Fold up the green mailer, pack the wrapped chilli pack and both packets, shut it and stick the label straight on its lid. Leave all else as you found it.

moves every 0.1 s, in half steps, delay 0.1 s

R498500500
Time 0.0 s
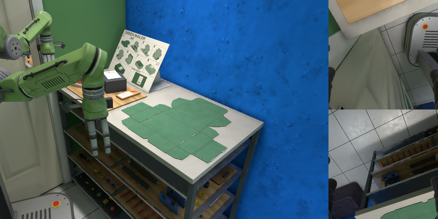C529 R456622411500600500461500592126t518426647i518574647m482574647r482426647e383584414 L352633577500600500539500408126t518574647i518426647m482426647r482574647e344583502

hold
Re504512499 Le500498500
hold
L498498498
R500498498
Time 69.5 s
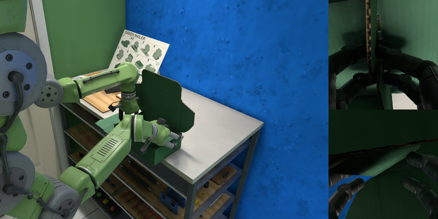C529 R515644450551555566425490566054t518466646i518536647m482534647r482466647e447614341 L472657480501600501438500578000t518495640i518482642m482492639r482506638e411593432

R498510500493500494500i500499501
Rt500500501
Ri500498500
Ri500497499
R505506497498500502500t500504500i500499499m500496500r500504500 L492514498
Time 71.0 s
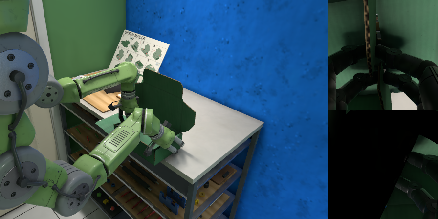C529 R519653449544574551426498567038t518483647i518537647m482523647r482479647e452612350 L471656480501600500438500578000t518495640i518482642m482492639r482506638e410593432

R500502498498500500500t500501499r500505500
R500502498r500505500
Rr500505500
R500500498r500505500
R503500497498500498500t500502500i500496500m500496499r500504499
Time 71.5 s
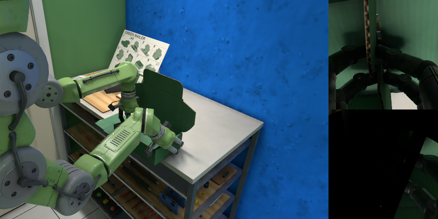C529 R519654448544574551425499567036t518485646i518537647m482525647r482485647e452611350 L471656480501600500438500578000t518495640i518482642m482492639r482506638e410593432

R503500497t500511495i500481496m500482494r500517492
Rt500520491i500468491m500469487r500528485
Rt500521488i500466487m500465483r500531480
Rt500516492i500478492m500471486r500527484
Rt500514494i500485495m500473488r500524487
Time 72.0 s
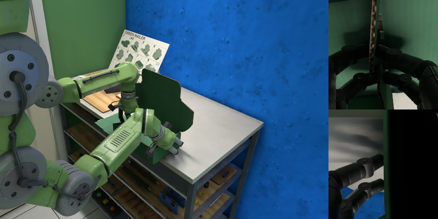C529 R520654448545574550425500567004t518496642i518515642m482515644r482496643e452611350 L471656480501600500438500578000t518495640i518482642m482492639r482507638e410593432

Rt500515493i500483494m500471486r500526485
Ri500483493
Ri500482492m500471485
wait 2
L497502497t500492495i500512496m500507497r500493497
L498494498t500498499i500503499m500502499r500498499
L498470498t500501500i500499500m500499500r500501500
L498444498t500501500i500499500m500499500r500501500
L497430495t500502500i500499500m500498500r500501500
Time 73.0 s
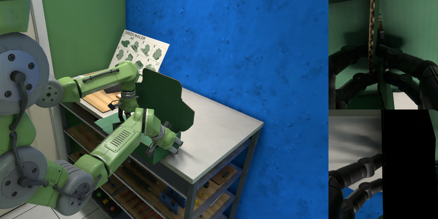C529 R520654448545574550425501566004t518496643i518516643m482515644r482495644e452611350 L471654480500600500438500578000t518497641i518481643m482491639r482508639e410592431

Ri500481491r500527483 L494426490t500502500i500498500m500498500r500502500
L480420477t500512502i500492501m500490503r500510503
R497496495t500512493i500484493m500475488r500524485 L463422463500500500500t500527504i500484503m500481506r500520506
R485490482500504500500t500514492i500480490m500472485r500527483 L445440472503500497500t500527504i500480503m500475506r500525506
R476486470500506500500t500512493i500484492m500475487r500523486 L430460491506500493500t500522503r500519504
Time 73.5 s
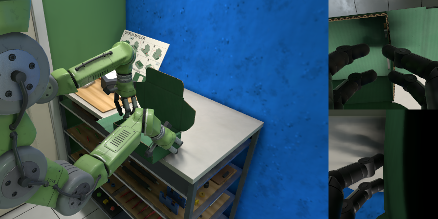C529 R519654448545574550425500567004t518496643i518516643m482514645r482495644e452611350 L467635475501600501438500578022t518511644i518473644m482481642r482518642e406587428

R480496477t500508496i500490495m500481491r500517490 L416468508510502492500i500493501m500490501r500510502
R492508492 L409468521514508491500t500506500i500499500m500498500r500502501
R500514500t500510495i500486494m500477489r500520489 L410476536519516490500t500503500i500502500m500501500r500499500
R502514500t500512494i500482492m500473487r500523487 L414492545519522490500i500504500m500503500r500498500
R500510498495500495500t500514492i500479490m500471484r500526484e502500500 L416518545517520489500i500505500e449550481
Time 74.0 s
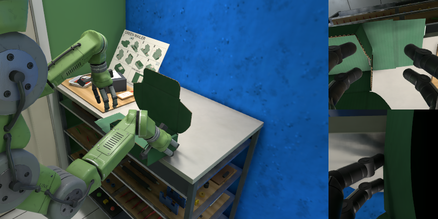C529 R516654444546574549427500569004t518496643i518517643m482515645r482495644e450612346 L446626479511599512443496582058t518533646i518459646m482464646r482535646e390593420

R497506497490500492500 L418542539513514487500i500505500
R497506497492500492500 L422560530510504482500i500504500
Ri500478489m500472485 L426570519509494479500
R499506496498500500500r500527483 L435576508507484477500
L442578502506478473500
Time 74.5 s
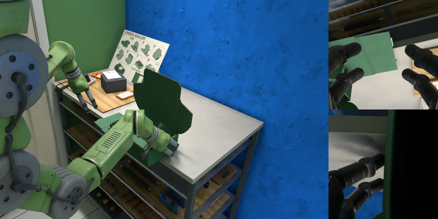C529 R516655444550573546428507569003t518497643i518517642m482514644r482495644e450612347 L426638489527594521450495586052t518534646i518465646m482466646r482534646e376606411

L452578496507476469500
L461578489508474465500
L477576483511474461500
L493570478513476460500
L513554478514480464500
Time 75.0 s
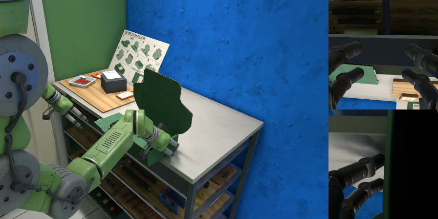C529 R516655444550573546428507569003t518497643i518516642m482514644r482495644e450612347 L415658488548581534433508574052t518534646i518466646m482466646r482534646e368613392

L525538479513486470500
Rt500512493 L519520486510492482500
hold
hold
hold
